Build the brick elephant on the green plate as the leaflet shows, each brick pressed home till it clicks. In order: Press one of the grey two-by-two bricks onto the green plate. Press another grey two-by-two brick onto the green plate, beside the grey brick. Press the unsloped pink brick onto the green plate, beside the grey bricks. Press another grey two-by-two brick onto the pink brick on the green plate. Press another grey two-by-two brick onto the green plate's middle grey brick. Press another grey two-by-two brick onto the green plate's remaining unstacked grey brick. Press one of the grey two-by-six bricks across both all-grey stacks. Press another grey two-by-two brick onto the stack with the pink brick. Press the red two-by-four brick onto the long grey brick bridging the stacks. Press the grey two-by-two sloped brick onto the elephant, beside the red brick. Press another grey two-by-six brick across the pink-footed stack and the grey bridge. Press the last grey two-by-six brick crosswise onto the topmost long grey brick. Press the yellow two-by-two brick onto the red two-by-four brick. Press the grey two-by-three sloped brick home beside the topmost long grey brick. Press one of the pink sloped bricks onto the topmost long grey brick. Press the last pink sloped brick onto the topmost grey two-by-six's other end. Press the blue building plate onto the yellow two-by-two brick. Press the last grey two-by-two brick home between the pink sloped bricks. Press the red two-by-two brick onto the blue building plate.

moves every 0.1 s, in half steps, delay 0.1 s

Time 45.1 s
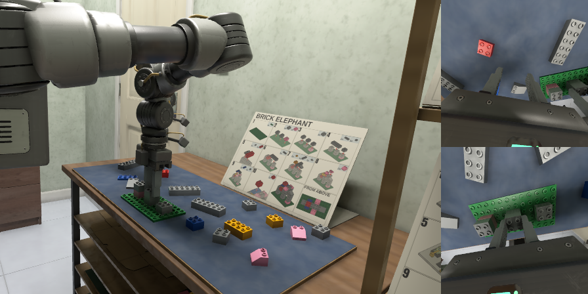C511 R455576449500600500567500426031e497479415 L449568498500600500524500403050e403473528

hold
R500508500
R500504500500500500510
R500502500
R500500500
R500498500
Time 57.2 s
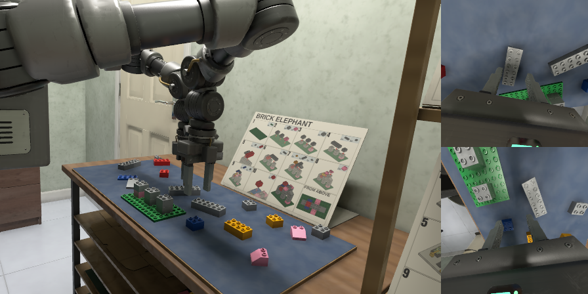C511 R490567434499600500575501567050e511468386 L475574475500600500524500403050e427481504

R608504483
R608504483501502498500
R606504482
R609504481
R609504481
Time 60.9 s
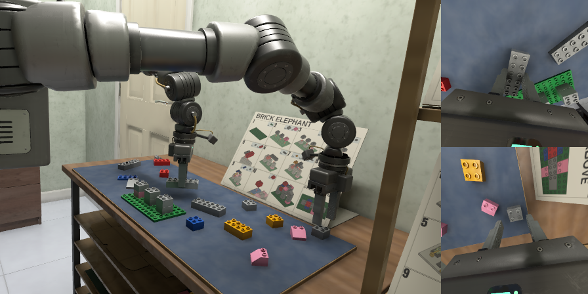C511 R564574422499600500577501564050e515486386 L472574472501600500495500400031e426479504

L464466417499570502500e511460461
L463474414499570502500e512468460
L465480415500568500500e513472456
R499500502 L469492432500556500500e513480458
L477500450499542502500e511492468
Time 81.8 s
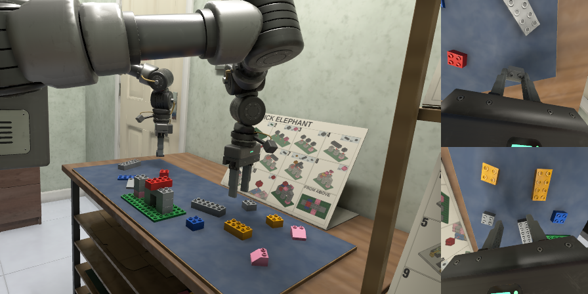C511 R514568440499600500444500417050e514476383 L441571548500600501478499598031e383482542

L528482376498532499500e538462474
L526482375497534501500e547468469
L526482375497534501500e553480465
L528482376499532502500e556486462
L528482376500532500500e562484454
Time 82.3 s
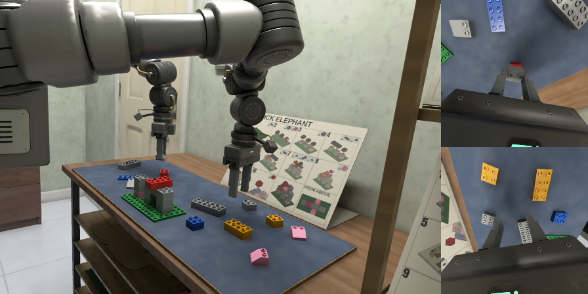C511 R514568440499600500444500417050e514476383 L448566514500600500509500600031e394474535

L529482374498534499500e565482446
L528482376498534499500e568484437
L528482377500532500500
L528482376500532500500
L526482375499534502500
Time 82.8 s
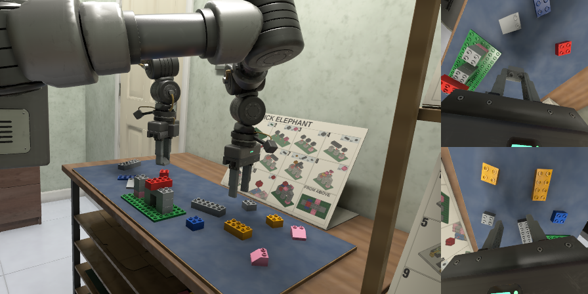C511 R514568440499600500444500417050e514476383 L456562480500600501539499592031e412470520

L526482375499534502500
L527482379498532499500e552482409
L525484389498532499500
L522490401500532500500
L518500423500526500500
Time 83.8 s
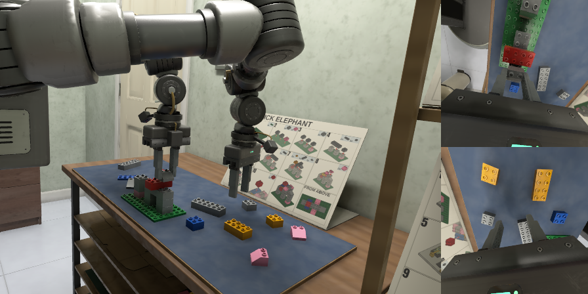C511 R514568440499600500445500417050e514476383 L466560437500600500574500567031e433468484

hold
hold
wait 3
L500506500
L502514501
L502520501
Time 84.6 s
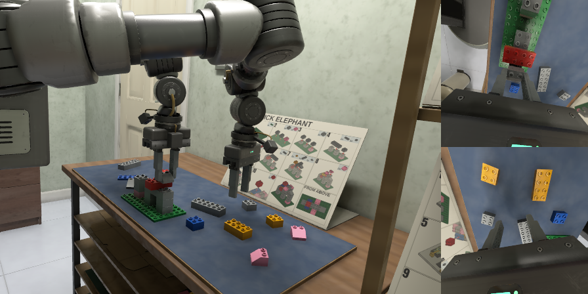C511 R514568440499600500444500417050e514476383 L466561437500600500574500567031e433469484

L500520500
L497516501
L497512503
L499510504
L499510502
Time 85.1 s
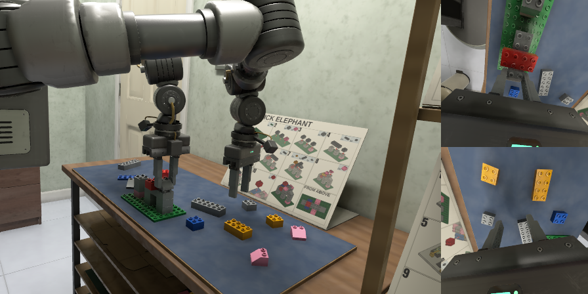C511 R514568440499600500444500417050e514476383 L466565438500600500574500567031e434472484

L500510500
L498510499
L498514499500502500500
L498516499
L498514499
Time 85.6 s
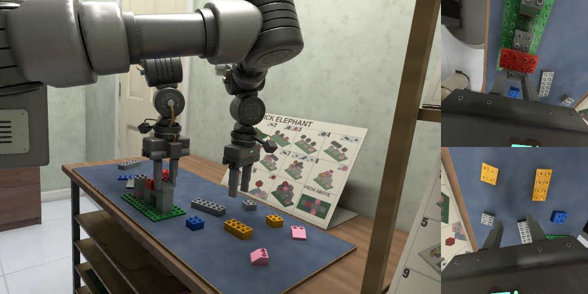C511 R513568440499600500444500417050e515476383 L466567438500600500575500566031e434473484

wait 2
L498508499500500500500
L498502499500500500510
L500500500
L500498500
L498496499
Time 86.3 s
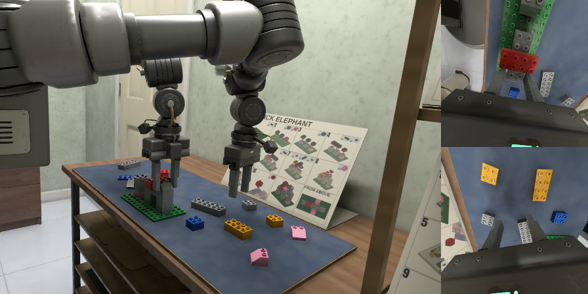C511 R514568440499600500444500417050e514476383 L466567438500600500575500566041e434474484

R496500500 L498492499
R480502507 L500482500
R462506513 L499472504500502500500e493474501
R451508515 L490462520500508500500e484464519
R449508514 L477460540500514500509e474462539
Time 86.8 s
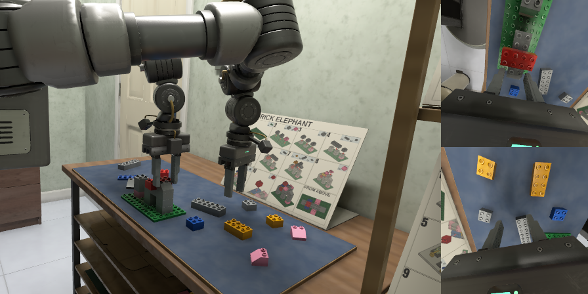C511 R509569442499600500445500417050e514477385 L466563438500600500575500566041e433470485

R448510516 L464476569500522500500
R450512517 L454496589500528500500
R460514514 L450508598500530500500
R470516510 L449512600500530500500
R483514504 L448514598501530503500e441496582
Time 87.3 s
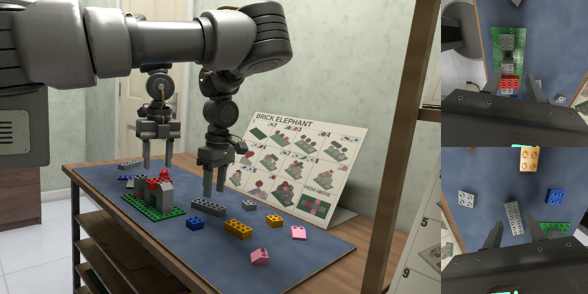C511 R497572445499600500445500417050e512479391 L456559457501600500587499549050e423465503

R493510501500500500500 L451514597501530503500e437494576
L450512598502530501500
L450512598500530500500
L448512598500530500500
R499500502 L447514599502530501500
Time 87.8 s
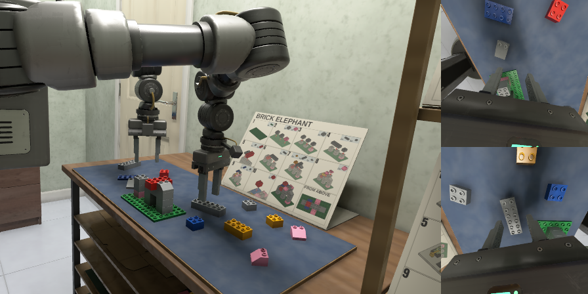C511 R494574446499600500444500417050e511481393 L442562484501600500598499522050e405465524

L448512598502530501500e420504554
R501500498 L450512598502530501500e419504547
L450512598500530500500e419508541
L451512597500530500500
L451512597502530501500
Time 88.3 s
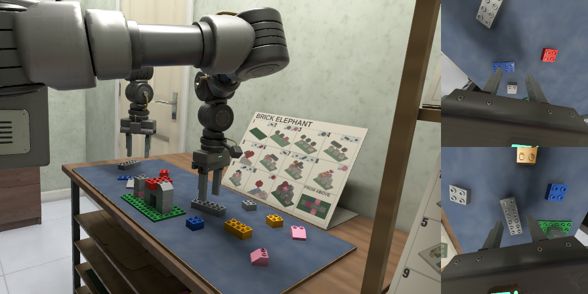C511 R494574446499600500444500417050e511481393 L428566511500600500600500493050e382467539

L452514593502530501500
L459516581502530501500e436530524
L468518563502530501500
L478520543500526500500
L487520527500518500500
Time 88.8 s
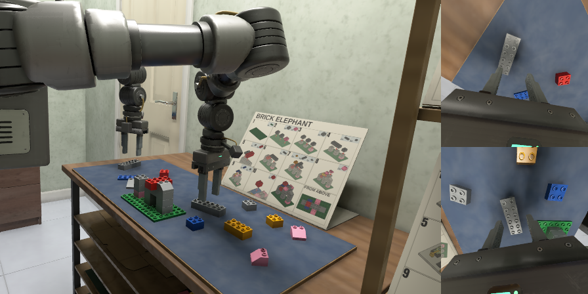C511 R494574446499600500444500417050e511481393 L416570534500600500594500466050e363473547

L493516512502510501500
L497510503
L500506500
hold
hold
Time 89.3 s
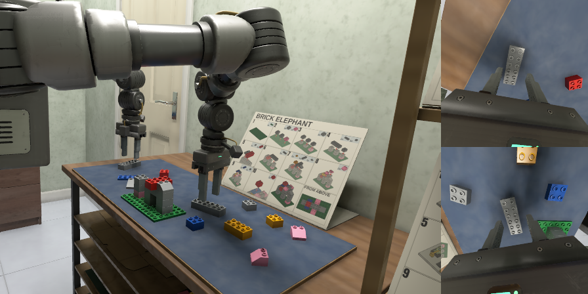C511 R494574446499600500444500417050e511481393 L414574537500600500590500457050e361475547

hold
R500514506
R500528511
R499532508500498500500
R501530503
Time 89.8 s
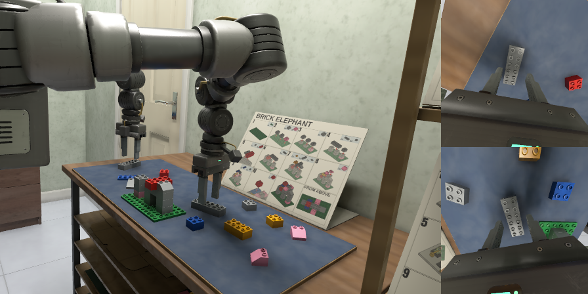C511 R494578448499600500445499417050e511483394 L414574537500600500590500457050e361475547

R500524500e497508507
R498516499500500500460e498504506
R500508500500500500460
R500506500500500500460
R500502500500500500461
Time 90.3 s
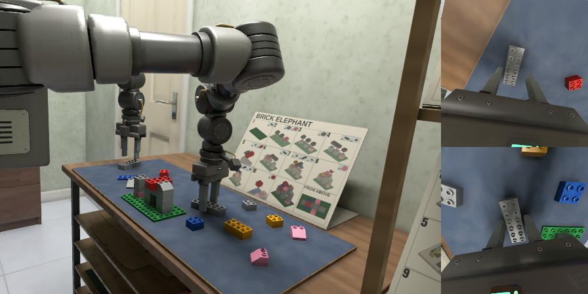C511 R494583448499600500445499416032e511486396 L414574537500600500590500457050e362475547

hold
hold
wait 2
R500480500500504500500
R498456499500506500500
R491432501500508500500
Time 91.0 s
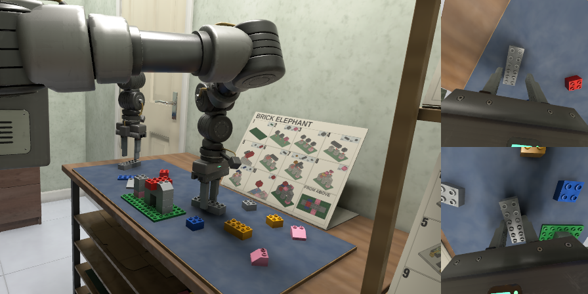C511 R494580448499600500444500417031e511485396 L414574537500600500590500457050e362476547

R481418503500510500500e487430499
R464420505500510500500e480424507
R442430509500510500500e476440516
R426452513498512499500e473462530
R417474514497512501500
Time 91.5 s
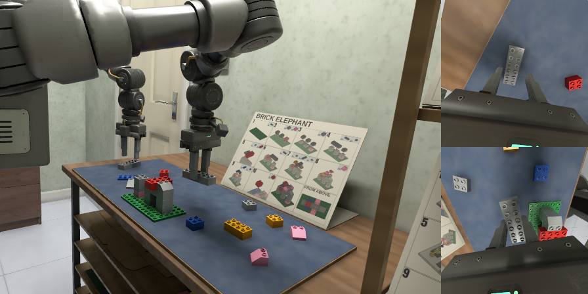C511 R484560449500600501436500423031e507469396 L414574537500600500590500457050e362475547

R412486514499510502500
R410488516500510500500e462480547
R410492516500510500500e451470552
R410496516499510502500e454484550
R424504513499508502500e463500543
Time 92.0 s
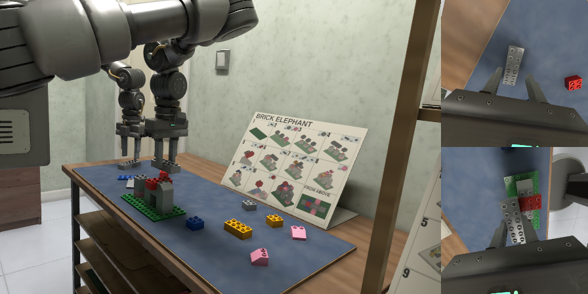C511 R460557454500600500429500430031e497463409 L414574537500600500590500457050e362475547

R445512508500506500500
R470514505502504501500
R488512502
R498508499
R500502500
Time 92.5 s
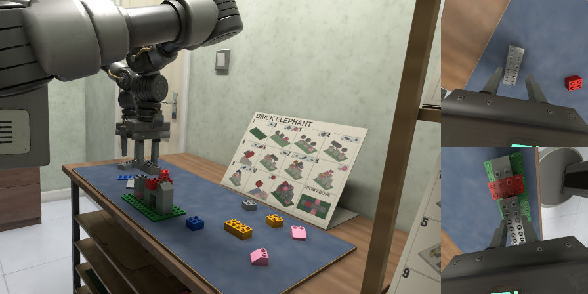C511 R450560455500600500426500433031e491465417 L414574537500600500590500457050e362475547

hold
L497500501
R500500500
hold
L503498499
hold
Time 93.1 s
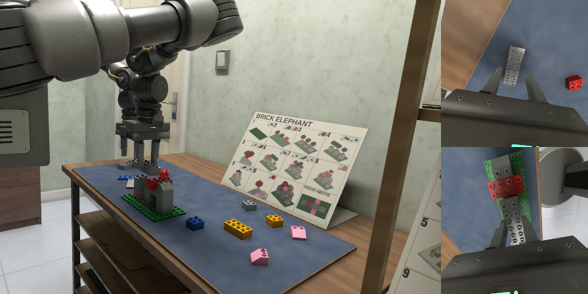C511 R450560455500600500426500433031e491465417 L414574538500600500590500457050e361475547

hold
hold
R500506500 L497514503500498500500
R499514502 L495528507e495530507
R499520502 L498532506e493536508
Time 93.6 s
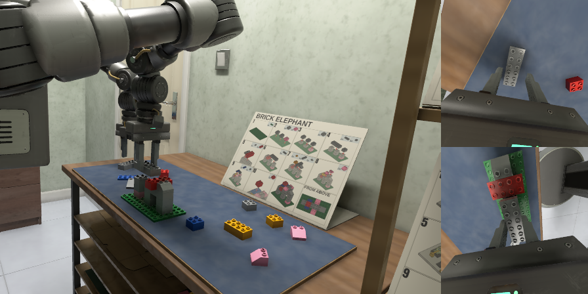C511 R450561455500600500426500433031e491466417 L414576538500600500591500458050e361476548

R499522502 L499528502e500528504
R501518498 L498522499
R501510496 L500516500500500500460
R501508496 L500510500500500500460
R501510498 L500504500500500500460
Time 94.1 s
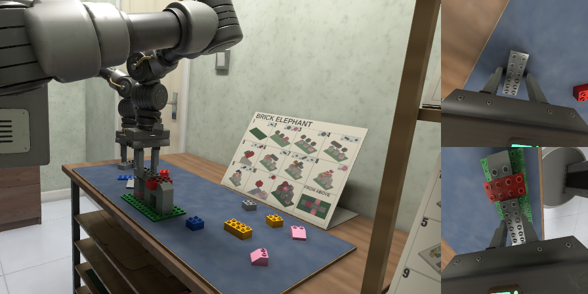C511 R450565455500600500426500433031e491469418 L414582539500600500591500458045e362483549

R500512500 L500502500500500500462
R500514500
R500520500
R500524500
hold
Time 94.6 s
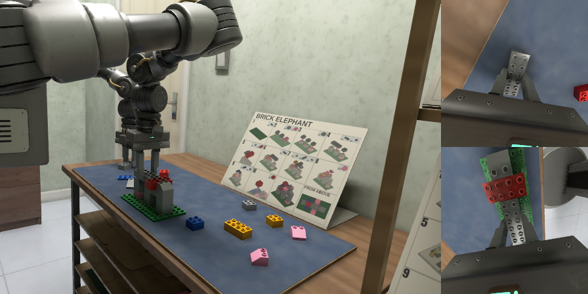C511 R450567455500600501426500433031e491471419 L413582538500600500591500458031e362483549

hold
R500510500 L500480500500502500500
R500504500500500500510 L502458494500506500500
R500502500 L513444473500508500500
R500498500 L525440450500510500500
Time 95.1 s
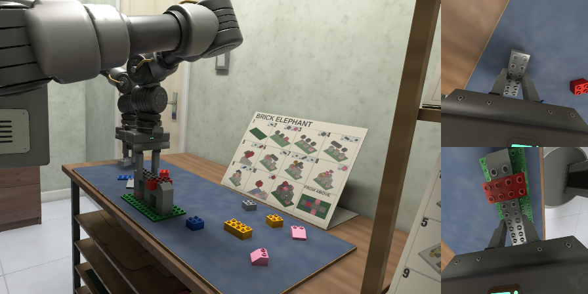C511 R450567456500600501426500433040e491471419 L414577537500600500590500456031e361481549

R501494498 L536450426500512500500
R501492498 L542466407500512500500e565470479
R501482498 L543476403499512502500e575474474
R504470500 L546480402497512501500e582478466
R522464494500502500500 L543482403498512499500
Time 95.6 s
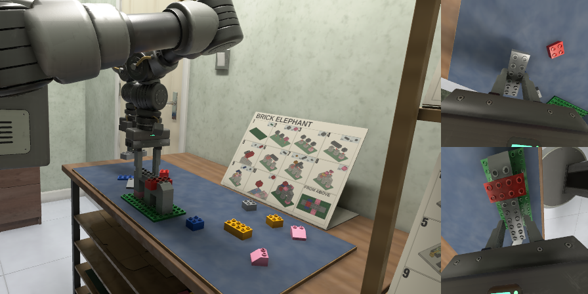C511 R450564455500600501426500433041e491470418 L424566515500600500584500446031e374472544

R545464486500504500509 L544482401500512500500
R576480477500508500500 L546480402500512500500
R602500472499510502500e550496434 L546482400500512500500
R611514469499510502500 L546482402498512499500
R613516472500510500500 L543482403498512499500e574480435
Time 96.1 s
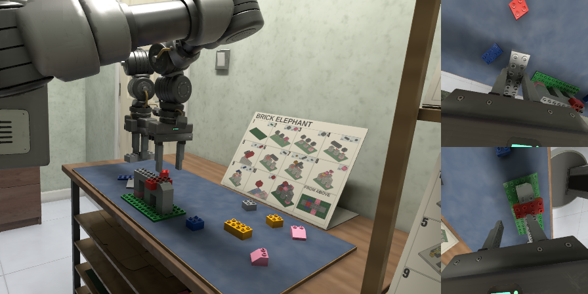C511 R469559450499600500422500438050e500465406 L436561489500600501578500437031e397468531

R611518469501510498500 L543480403500512500500
R610516469501510498500 L543480403500512500500
R611516469500510500500 L542484405498512499500
R613518470498512499500 L540490411498512499500
R609518470499512497500e518510460 L532500431500508500500
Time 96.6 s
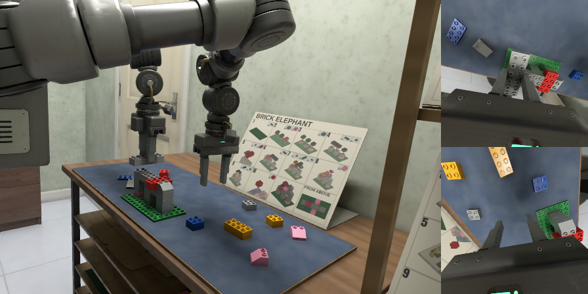C511 R499564442499600500416499446050e511469388 L448556462500600500570500428031e416464512

R611516471501510498500e514508465 L523506447500506500500
R605514473501510498500 L512512470
R601516474501510498500 L505512487
R587518477500510500500 L501508498
R568520482498510499500
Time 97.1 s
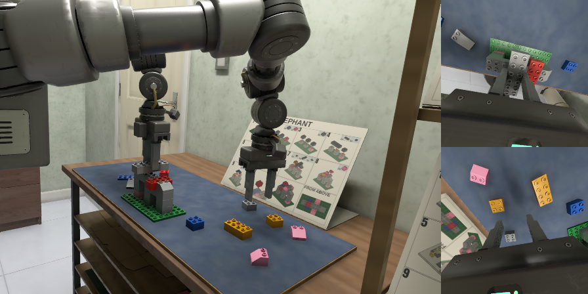C511 R528569434499600500411499454050e515473380 L453558452500600500567500426031e424465501

R546522488499508497500
R528522494501506498500
R514516497
R505510498
hold
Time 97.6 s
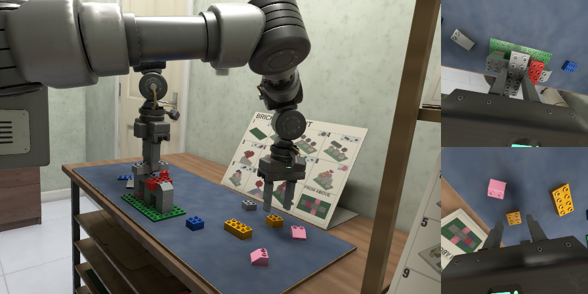C511 R538574432499600500409499459050e516478380 L453559452500600500567500426031e424466501

hold
hold
R499500502
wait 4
R500512506 L497502501500502500500
R500524511 L497504501
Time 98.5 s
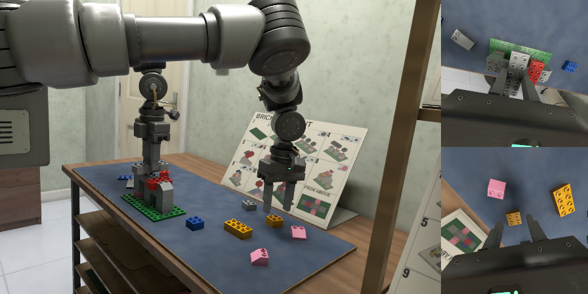C511 R538574432499600500409499459050e516479380 L453558452500600500567500426031e424466501

R499530508 L497508501
R500528504 L500510500
R500524500 L501510498
R500514500500498500460 L498508499
R498508499500498500460 L498508499
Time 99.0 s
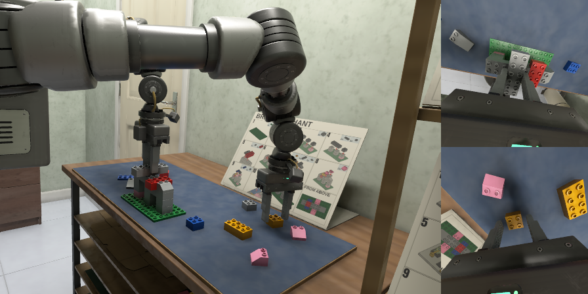C511 R538581434499600500409499459050e516484383 L453561453500600500567500425031e425467501

R498506499500500500460 L498512499
R500502500500502500460 L498516499
R500500500500500500469 L500516500
hold
hold
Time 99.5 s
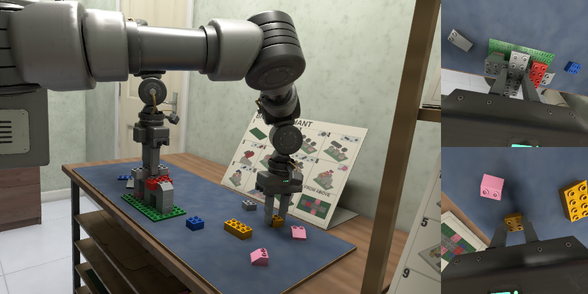C511 R537583433499600500409499459031e516485383 L453562453500600500567500426031e425468501

hold
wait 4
R503502503
hold
hold
hold
